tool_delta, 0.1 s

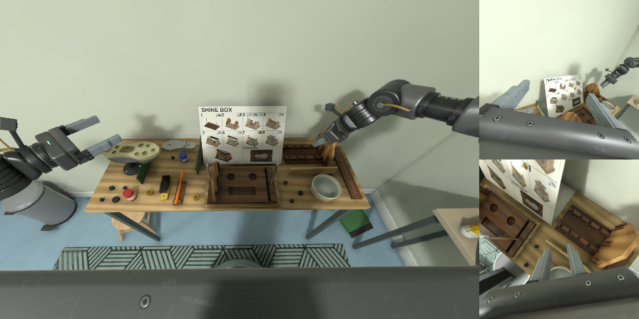R 332 538 495, -30 92 26, 65 0 76, 30. L -367 323 342, 61 11 79, 79 0 -61, 110. Base. Camera 1564, 0 80 60, 100 0 0

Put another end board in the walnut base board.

R478539491485507529500 L500500500 B500500500
